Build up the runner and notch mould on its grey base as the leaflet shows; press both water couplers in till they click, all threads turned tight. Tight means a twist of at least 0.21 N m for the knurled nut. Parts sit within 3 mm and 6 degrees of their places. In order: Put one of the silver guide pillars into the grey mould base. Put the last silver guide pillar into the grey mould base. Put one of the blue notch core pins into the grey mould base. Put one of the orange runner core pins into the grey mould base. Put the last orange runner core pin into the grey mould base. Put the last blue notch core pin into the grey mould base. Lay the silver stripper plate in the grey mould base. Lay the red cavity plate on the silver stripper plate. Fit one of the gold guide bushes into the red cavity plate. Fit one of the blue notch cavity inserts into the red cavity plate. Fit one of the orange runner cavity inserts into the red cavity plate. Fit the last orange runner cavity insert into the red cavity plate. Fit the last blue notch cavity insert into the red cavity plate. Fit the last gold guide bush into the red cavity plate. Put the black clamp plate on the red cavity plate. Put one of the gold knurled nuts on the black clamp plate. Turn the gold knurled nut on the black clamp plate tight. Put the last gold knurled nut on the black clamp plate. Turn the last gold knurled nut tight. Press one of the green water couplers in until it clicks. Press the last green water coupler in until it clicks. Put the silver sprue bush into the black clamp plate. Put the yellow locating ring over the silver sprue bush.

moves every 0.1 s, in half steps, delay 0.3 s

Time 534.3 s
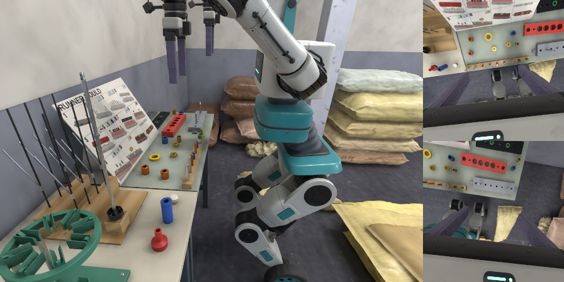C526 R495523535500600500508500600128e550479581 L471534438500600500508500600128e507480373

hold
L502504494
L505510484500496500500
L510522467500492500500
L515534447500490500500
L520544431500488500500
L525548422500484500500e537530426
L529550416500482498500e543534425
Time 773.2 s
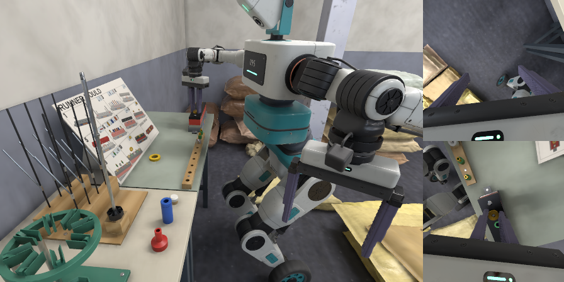C526 R479589514500600499418501558027e505529585 L552585326500600500416500555128e622539344

R500500500500608500500
R500500500500608500500
R500500500500608498500
R500500500500608498500e496494499
R500500500500608500500
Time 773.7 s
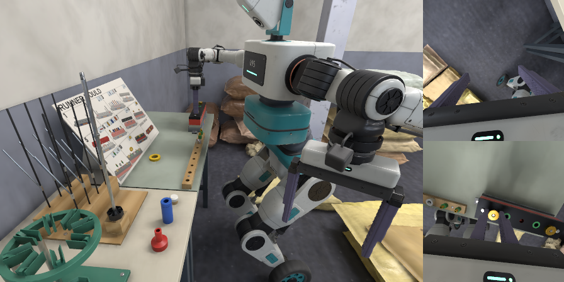C526 R479589514500600499504501600027e505528585 L552585326500600500416500555128e622539344

R500500500500608500500
R500498500500608498500
R500498500500608498500
R500498500500608500500
R500498500500608500500e498494500
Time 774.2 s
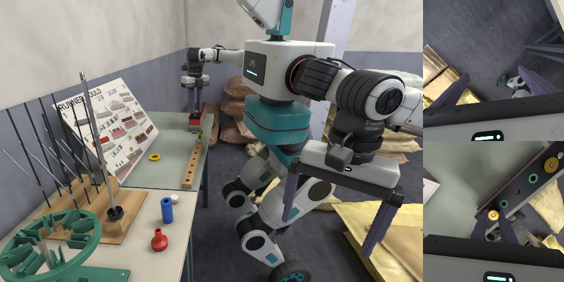C526 R479589514500600499588501547027e505528585 L552585326500600500416500555128e622539344

R500498500500608498500
R500498500500608498500
R500498500500608500500
R500498500500608500500
R500498500498608500500
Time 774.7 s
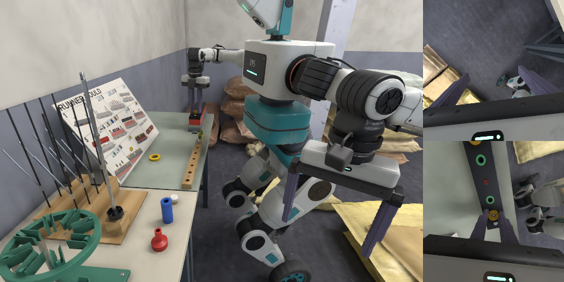C526 R479589514500600500586500448027e505527585 L552585326500600500416500555128e622539344

R500498500498608500500e502494502
R500498500500608500500
R500498500500608500500
R500498500500608500500
R500498500500608500500
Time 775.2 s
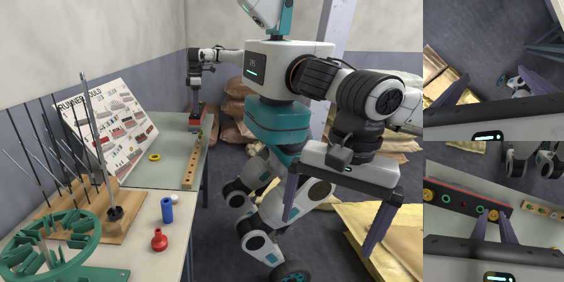C526 R479589514500600500499500400027e505528585 L552585326500600500416500555128e622539344

R500498500500608500500e502494500 Le502500500
R500498500500608500500
R500498500500608500500
R500498500500582500500
R500498500500538500500
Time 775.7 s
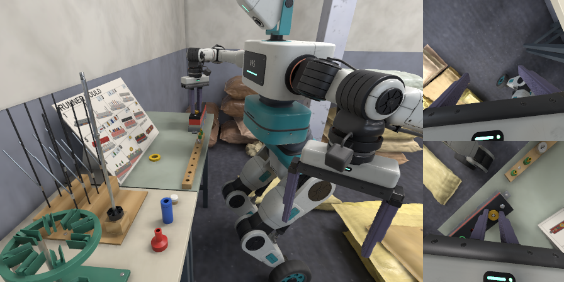C526 R479590514500600500414500450027e505527585 L552585326500600500416500555128e622539344

R500498500500510500500
hold
hold
hold
hold
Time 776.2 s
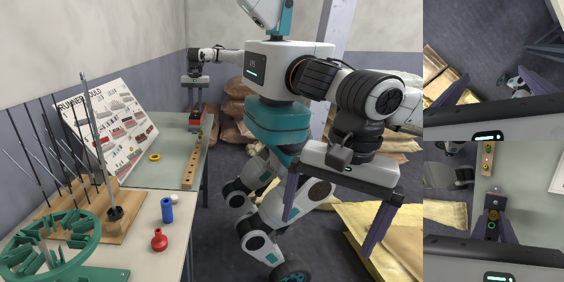C526 R479590514500600500400500506027e505527585 L552585326500600500416500555128e622539344

R500496500
hold
hold
R500496500500500500511
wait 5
R500500500500474500500
R500500500500430500500
R502500500500402500500
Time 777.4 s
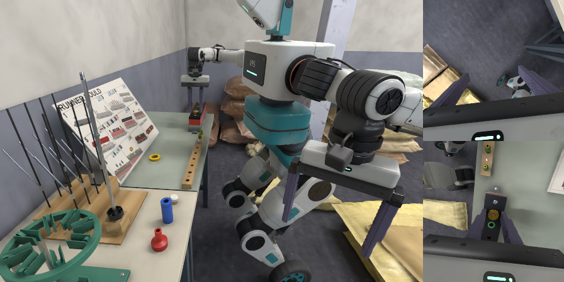C526 R479589514500600500400500506038e505527585 L552585326500600500416500555128e622539344

R500500500500394500500e500496502
R500500500500392500500
R500500500500392500500
R500500500500392500500
R500500500500392500500
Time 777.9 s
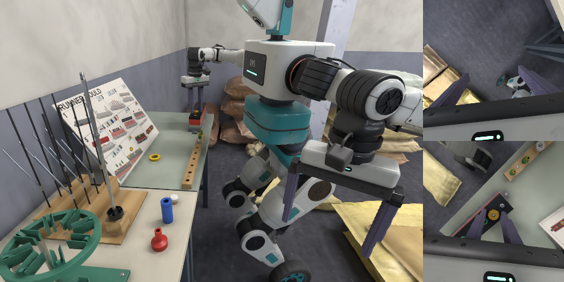C526 R479589514500600500424500435038e505527585 L552585326500600500416500555128e622539344

R500500500500392500500
R500500500500392500500e503496503 Le502500500
R500500500500392500500
R500500500500392500500
R500500500498392500500
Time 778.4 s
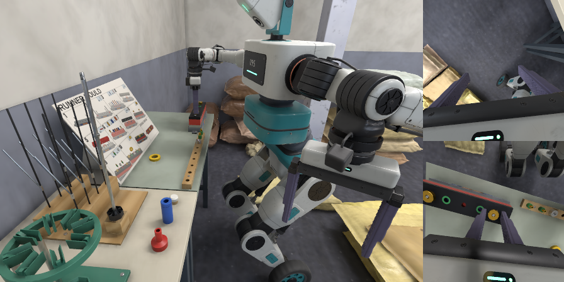C526 R479589514500600500517500401038e505528584 L552585326500600500416500555128e622539344

R500500500498394500500
R500500500500394500500
R500500500500392500500e498496502
R500500500500392500500
R500500500500392500500
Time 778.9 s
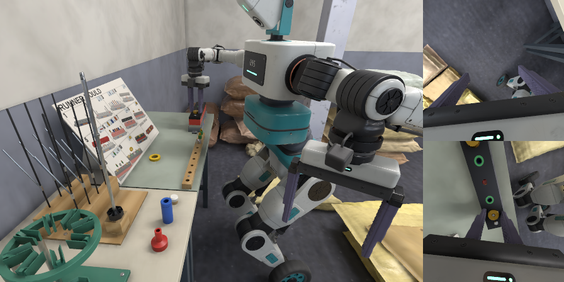C526 R479589514500600500593500464038e505528585 L552585326500600500416500555128e623539344

R500500500500392500500
R500500500500392500500
R500500500500392500500
R500500500500392500500e500494502
R500500500500392500500
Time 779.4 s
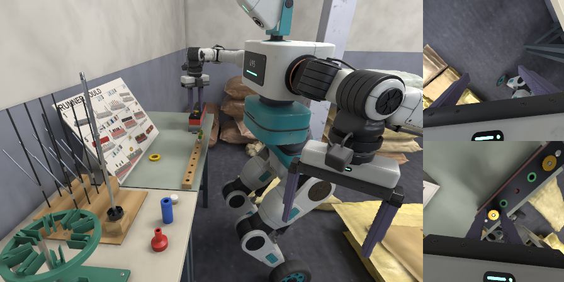C526 R479589514500600500578500562038e505528585 L552585326500600500416500555128e622539344

R500500500500392500500
R500500500500392500500
R500500500500392500500
R500500500500392502500
R500500500500392502500
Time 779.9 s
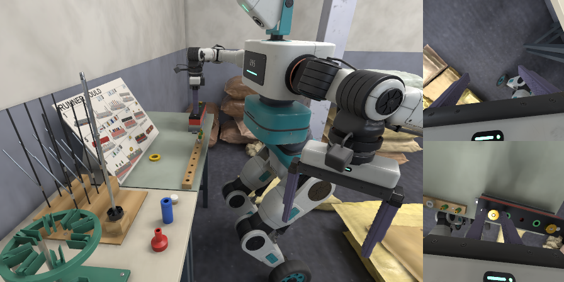C526 R479589514500600500486500599038e505528585 L552585326500600500416500555128e623539344

R500500500500418500500
R500500500500462500500e498494500
hold
R500500500500500500500
hold
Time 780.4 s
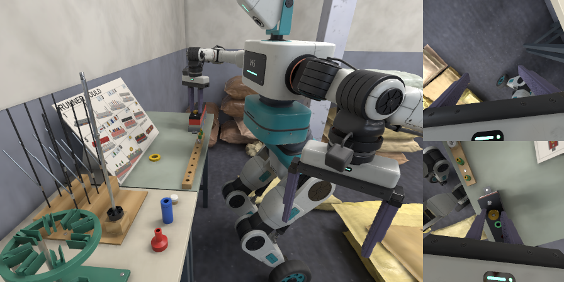C526 R479589514500600499415500552038e505529585 L552585326500600500416500555128e623539344

R500500500
hold
R500500500500500500462
hold
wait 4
R500500500500508500500
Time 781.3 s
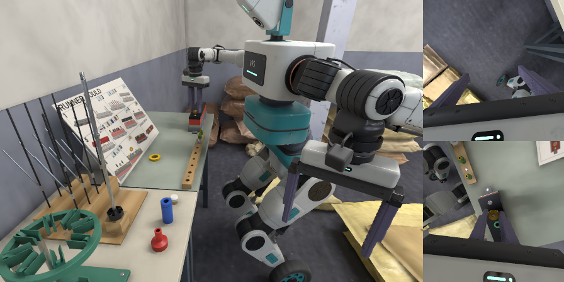C526 R479589514500600499414500551027e505528585 L552585326500600500416500555128e622539344

R500500500500546500500
R500500500500586500500
R500500500500604500500
R500500500500608500500
R500500500500608498500
